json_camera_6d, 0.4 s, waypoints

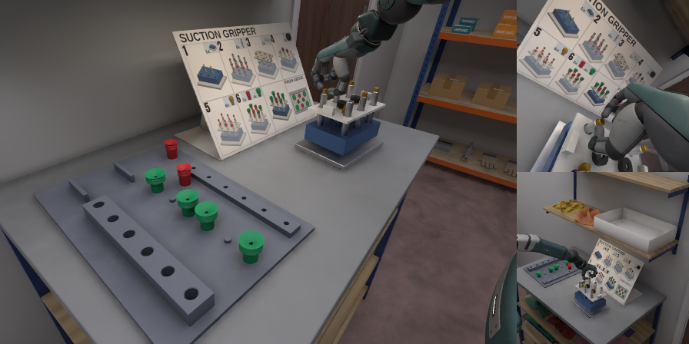R 159 -187 707, -7 81 58, -54 -52 67, 9, tips 18 29 107, 18 62 108, 7 44 64. Base. Camera 365, 5 -84 -54
{"arm": {"position": [0.159, -0.187, 0.707], "rotation": [-0.842, 0.261, -0.473, -0.535, -0.519, 0.666], "gripper": 0.009, "thumb": [0.018, 0.029, 0.107], "index": [0.018, 0.062, 0.108], "middle": [0.007, 0.044, 0.064]}, "base": [0.000, 0.000, 0.000]}

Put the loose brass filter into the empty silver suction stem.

{"arm": {"position": [0.160, -0.194, 0.703], "rotation": [-0.842, 0.261, -0.472, -0.535, -0.519, 0.667], "gripper": 0.008, "thumb": [0.018, 0.030, 0.106], "index": [0.018, 0.063, 0.108], "middle": [0.007, 0.043, 0.073]}, "base": [0.000, 0.000, 0.000]}
